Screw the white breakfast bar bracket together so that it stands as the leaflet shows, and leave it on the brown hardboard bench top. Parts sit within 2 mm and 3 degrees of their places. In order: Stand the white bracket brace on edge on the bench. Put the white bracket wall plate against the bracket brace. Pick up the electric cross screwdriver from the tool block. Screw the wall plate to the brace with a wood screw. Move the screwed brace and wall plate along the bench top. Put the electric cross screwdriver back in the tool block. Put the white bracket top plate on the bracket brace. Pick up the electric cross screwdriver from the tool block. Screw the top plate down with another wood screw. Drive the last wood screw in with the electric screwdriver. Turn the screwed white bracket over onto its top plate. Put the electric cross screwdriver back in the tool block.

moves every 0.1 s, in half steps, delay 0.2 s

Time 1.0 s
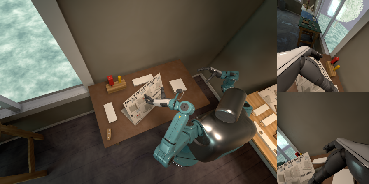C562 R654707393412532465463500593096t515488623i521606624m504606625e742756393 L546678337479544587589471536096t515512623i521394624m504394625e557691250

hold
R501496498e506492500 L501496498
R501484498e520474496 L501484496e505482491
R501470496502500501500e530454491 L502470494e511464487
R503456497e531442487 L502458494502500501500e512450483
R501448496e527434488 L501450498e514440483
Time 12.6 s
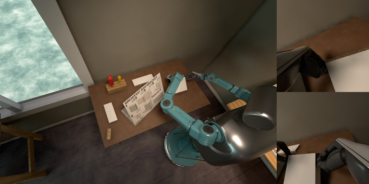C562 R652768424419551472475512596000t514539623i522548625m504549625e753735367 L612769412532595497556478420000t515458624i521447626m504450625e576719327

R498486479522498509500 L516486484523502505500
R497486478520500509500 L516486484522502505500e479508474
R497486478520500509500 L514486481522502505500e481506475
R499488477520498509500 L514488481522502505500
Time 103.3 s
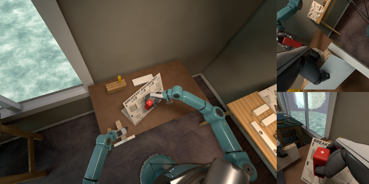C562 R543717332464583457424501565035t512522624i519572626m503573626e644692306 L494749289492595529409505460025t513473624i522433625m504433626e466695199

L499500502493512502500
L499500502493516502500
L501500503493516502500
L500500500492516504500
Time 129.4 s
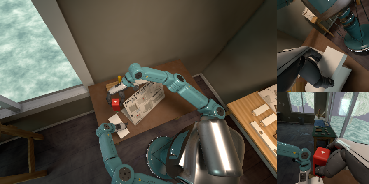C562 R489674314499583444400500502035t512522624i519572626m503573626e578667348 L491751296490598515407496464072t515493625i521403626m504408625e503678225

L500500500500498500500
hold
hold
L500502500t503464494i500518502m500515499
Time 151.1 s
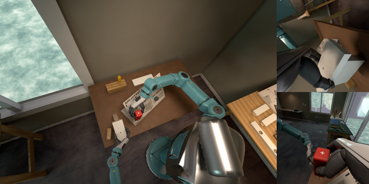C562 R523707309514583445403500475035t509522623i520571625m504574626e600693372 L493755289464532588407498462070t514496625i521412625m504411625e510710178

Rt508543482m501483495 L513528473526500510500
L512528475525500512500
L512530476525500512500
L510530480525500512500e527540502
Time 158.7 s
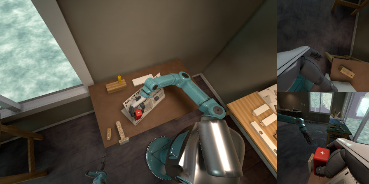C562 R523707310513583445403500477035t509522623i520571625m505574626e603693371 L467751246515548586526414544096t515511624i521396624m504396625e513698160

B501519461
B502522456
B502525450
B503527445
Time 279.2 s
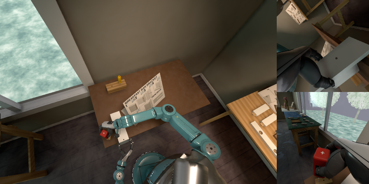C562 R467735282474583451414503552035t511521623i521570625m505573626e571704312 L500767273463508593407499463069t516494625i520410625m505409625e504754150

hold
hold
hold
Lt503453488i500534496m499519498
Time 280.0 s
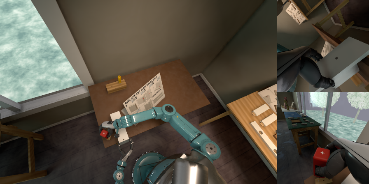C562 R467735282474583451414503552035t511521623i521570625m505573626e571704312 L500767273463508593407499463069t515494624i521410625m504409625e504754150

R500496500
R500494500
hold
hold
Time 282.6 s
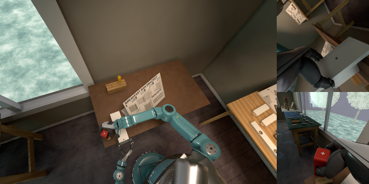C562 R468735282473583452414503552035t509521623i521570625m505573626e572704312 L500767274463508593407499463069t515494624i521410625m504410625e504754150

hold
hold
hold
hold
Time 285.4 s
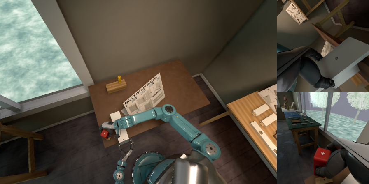C562 R468735282473583452414503552035t510521623i519570625m504573626e572704312 L500767274463508593407500463069t515494624i521410625m505410625e504754150

hold
hold
hold
hold
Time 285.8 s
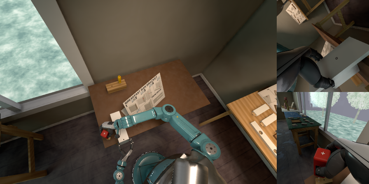C562 R468735282473583452414503552035t510521623i519570625m504573626e572704312 L500767274463508593407500463069t515494624i521410625m505410625e504754150

hold
R500482500
R500460500
R498438499
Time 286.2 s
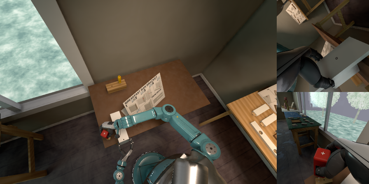C562 R468735282473583452414503552035t509521623i519570625m504573626e572704312 L500767274463508593407500463069t515494624i521410625m505410625e504754150

R500434500
R503430499e496460505
R508428496499496502500e500460506
R525424493499486504500e514466515
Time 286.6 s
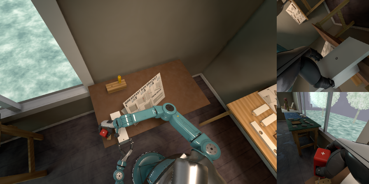C562 R468725282474583452415503552035t509521623i519570625m504573626e571699313 L500767274463508593407500463069t515494624i521410625m505410625e504754150

R545422491496476507500e528476524
R556420490495470509500e535480528 L500500500
R561418488495466509500
R565420487495466509500
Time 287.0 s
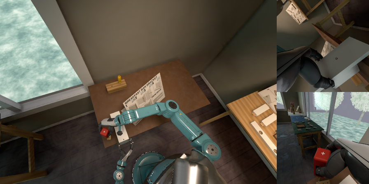C562 R474708280476582447409500541035t509521623i519570625m504573626e575691317 L500767274463508593407500463069t515494624i521410625m505410625e504754150

R567424486496468507500t507543482m500484495
R576444486501474496500 Lt503452488
R578470487509482486500
R559500492509490486500
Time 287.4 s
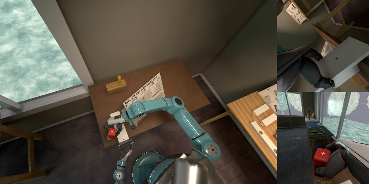C562 R486693277484579441403496522035t509521623i519570625m504573626e580689320 L500767274463508593407500463069t515494624i521410625m505410625e504754150

R533518494505496491500
R513518498502498494500
hold
R499500502
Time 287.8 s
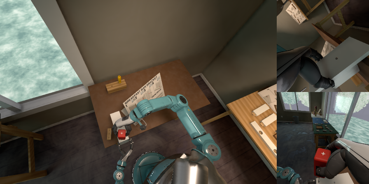C562 R499692275495583444401503513035t508521623i519570625m503573626e585687323 L500767274463508593407500463069t515494624i521410625m505410625e504754150

hold
hold
R500504500
R500510500
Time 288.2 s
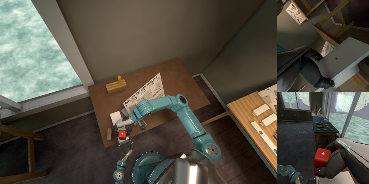C562 R499693275496583444401504513035t508521623i519570625m503573626e585687323 L500767274463508593407500463069t515494624i521410625m505410625e504754150

R502514501
R501512503
R501506503
hold
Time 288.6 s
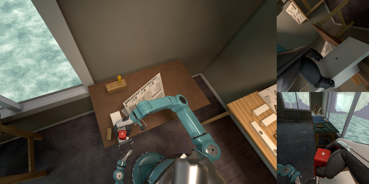C562 R499695275496583444401504513035t508521623i519570625m503573626e586688323 L500767274463508593407500463069t515494624i521410625m505410625e504754150

hold
R500498500
hold
R500500500 Lt504452488
R500502500
R501504498
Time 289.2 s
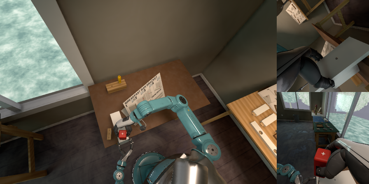C562 R499696275496583444401504513035t508521623i519570625m503573626e586689323 L500767274463508593407500463069t515494624i521410625m505410625e504754150

hold
hold
hold
R499502502
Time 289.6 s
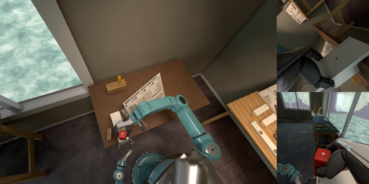C562 R499697275496583444401504513035t508521623i519570625m503573626e586689323 L500767274463508593407500463069t515494624i521410625m505410625e504754150

R499504502
hold
hold
hold
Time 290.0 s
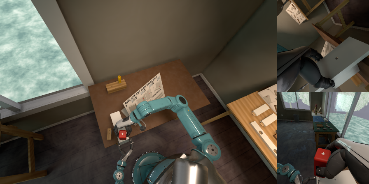C562 R499697275496583444401504513035t508521623i519570625m503573626e586690323 L500767274463508593407500463069t515494624i521410625m505410625e504754150

R500504500
R500508500
hold
hold
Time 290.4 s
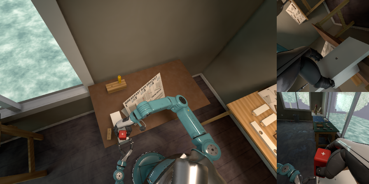C562 R499698275496583444401504513035t508521623i519570625m503573626e586690323 L500767274463508593407500463069t515494624i521410625m505410625e504754150

Rt510544482
hold
hold
R499502502
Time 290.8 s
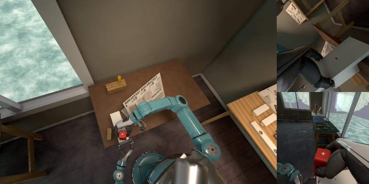C562 R499699275496583444401504513035t509521623i519570625m503573626e586691323 L500767274463508593407500463069t515494624i521410625m505410625e504754150

R499506502
R499508502
R500508500
R500508500
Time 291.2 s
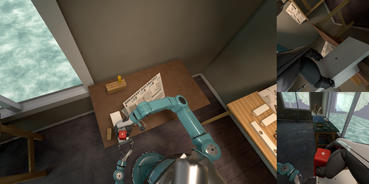C562 R499700275496583444401504513035t509521623i519570625m503573626e587691323 L500767274463508593407500463069t515494624i521410625m505410625e504754150

R502506501
R502504501
R500504500
hold
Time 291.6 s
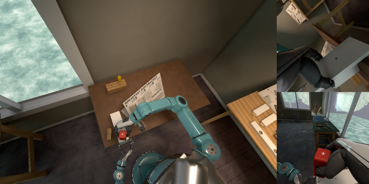C562 R499701275496583444401504513035t509521623i519570625m503573626e587692323 L500767274463508593407500463069t515494624i521410625m505410625e504754150

hold
hold
R500504500
R500506500
R500510500
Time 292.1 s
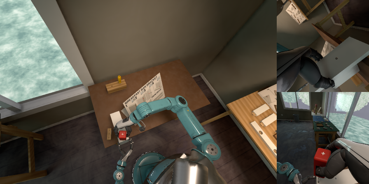C562 R499702275496583444401504513035t509521623i519570625m503573626e587693323 L500767274463508593407500463069t515494624i521410625m505410625e504754150

R500512500t507544482
R502512501
R502514501
R500516500
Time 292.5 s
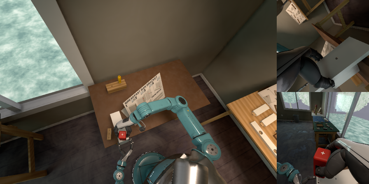C562 R499702275495583444401503513035t510521623i519570625m503573626e587693323 L500767274463508593407499463069t515494624i521410625m505410625e504754150

hold
R500516500
hold
R500516500
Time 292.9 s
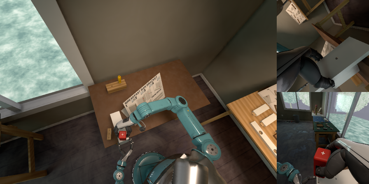C562 R499702275495583444401503513035t510521623i519570625m504573626e587693323 L500767274463508593407499463069t515494624i521410625m505410625e504754150

hold
hold
hold
R500518500
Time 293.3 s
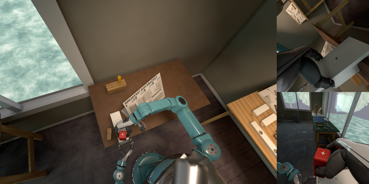C562 R499702275495583444401503513035t509521623i519570625m504573626e587694323 L500767274463508593407499463069t515494624i521410625m505410625e504754150

R500520500
R499520502
R499520502
hold
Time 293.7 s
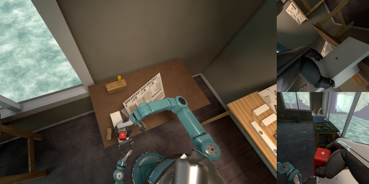C562 R499703275495583444401503512035t509521623i519570625m504573626e587694323 L500767274463508593407499463069t516494624i521410625m505410625e504754150

R500520500 Lt505452488
Rt506544482i501472490
R502520501
R501522503
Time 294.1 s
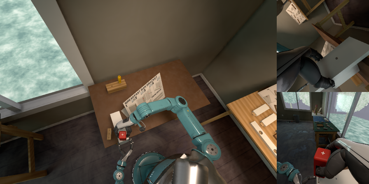C562 R499703275495583444401503512035t509521623i520570625m504573626e587694323 L500767274463508593407499463069t516494624i521410625m505410625e504754150

hold
Rt511543483i499472489m500482494
R498522499
Re506504502
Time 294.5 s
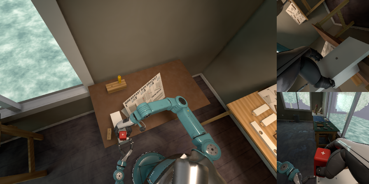C562 R500703275496583444401503512035t509522623i521570625m504573626e588694323 L500767274463508593407499463069t516494624i521410625m505410625e504754150

hold
R501520503
hold
R499520502t507543482
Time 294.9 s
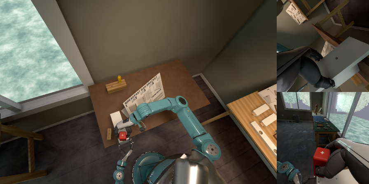C562 R499704275496583444401503512035t511521623i522570625m504573626e588694323 L500767274463508593407499463069t516494624i521410625m505410625e504754150

R499522502
hold
Rt509543483
R499522502
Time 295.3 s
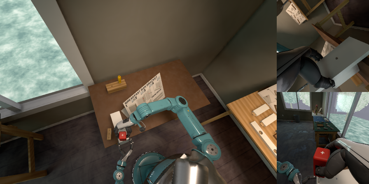C562 R499704275495583444401503512035t511521623i522570625m504573626e588694323 L500767274463508593407499463069t516494624i521410625m505410625e504754150

hold
R499522502
hold
R500522500
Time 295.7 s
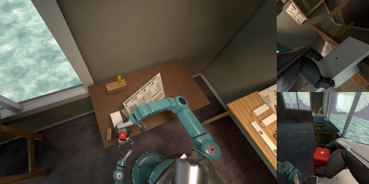C562 R499704275496583444401503512035t511521623i522570625m504573626e588694323 L500767274464508593407499463069t516494624i521410625m505410625e504754150

hold
R501522503
R501522503
hold
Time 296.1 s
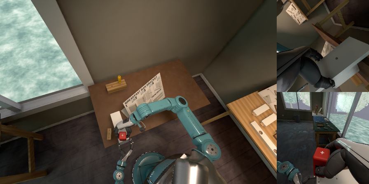C562 R499705275496583444401503512035t511521623i522570625m504573626e588694323 L500767274464508593407499463069t516494624i521410625m505410625e504754150

hold
hold
R499522502
R499524502
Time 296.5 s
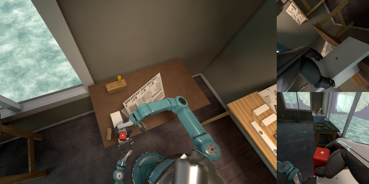C562 R499705275496583444401503512035t511521623i522570625m505573626e588694324 L500767274464508593407499464069t516494624i521410625m505410625e504754150

R499526502
hold
R499526502
hold
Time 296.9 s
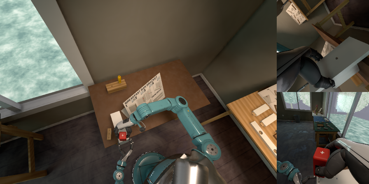C562 R499705275495583444401502512035t511521623i522570625m505573626e588695323 L500767274464508593407499464069t516494624i521410625m505410625e504754150

hold
hold
hold
hold
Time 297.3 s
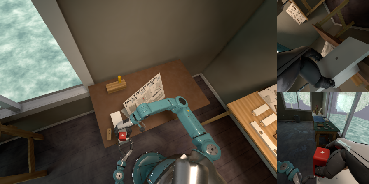C562 R499705275496583444401503512035t511521623i522570625m505573626e588695323 L500767274464508593407499464069t516494624i521410625m505410625e504754150

hold
R501526503
hold
hold
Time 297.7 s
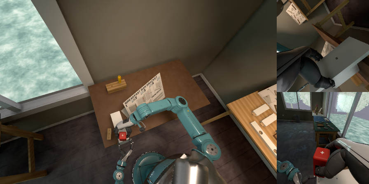C562 R499706275496583444401503512035t511521623i522570625m505573626e588695323 L500767274464508593407499464069t516494624i521410625m505410625e504754150

hold
hold
R499526502
hold
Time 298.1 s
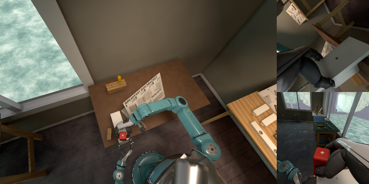C562 R500706275496583444401503512035t511521623i522570625m505573626e588695324 L500767274464508593407499464069t516494625i521410625m505410625e504754151

hold
R499526502 Lt503452488
hold
R499526502
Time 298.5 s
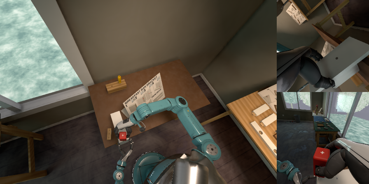C562 R500706275496583444401503512035t511521623i522570625m505573626e588695323 L500767274464508593407499464069t516494625i521410625m505410625e504754151

hold
R499526502
hold
R499526502
